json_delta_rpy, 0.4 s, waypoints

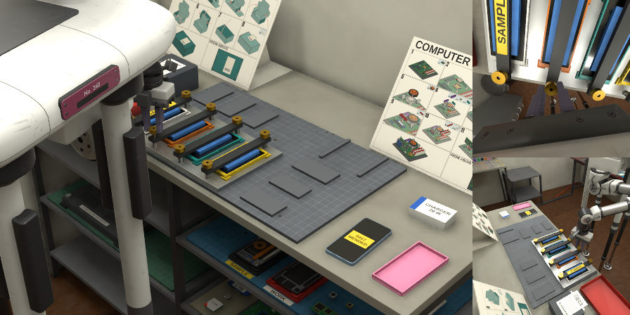R 595 138 931, 0 -1 -100, 14 -99 1, 23. Base. Camera -774 -891 1929, 73 42 -54, 49 -87 -2

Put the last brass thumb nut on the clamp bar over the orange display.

{"arm": {"position": {"x": -0.2, "y": -0.6, "z": -6.9}, "rotation": {"roll": 0.5, "pitch": -0.2, "yaw": 0.3}, "grip": 0.15}, "base": {"forward": 0.3, "left": -0.5, "turn_left": 0.0}}
